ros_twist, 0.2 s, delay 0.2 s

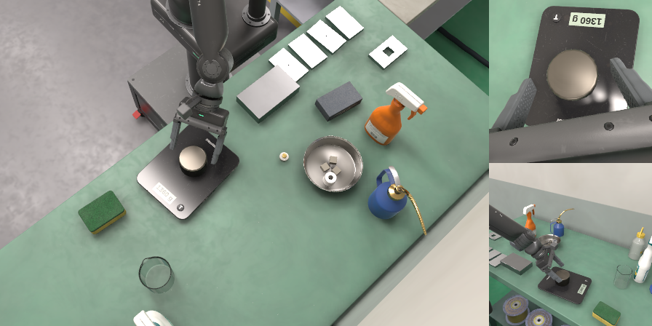R 395 433 980, 58 32 -75, 48 -88 0, 96. Camera 645 822 2096, -27 -24 -93, -75 66 4

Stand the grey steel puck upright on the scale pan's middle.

twist: {linear: {x: -0.044, y: -0.024, z: 0.145}, angular: {x: 0.00, y: 0.00, z: 0.00}}
gripper: {position: 0.098}
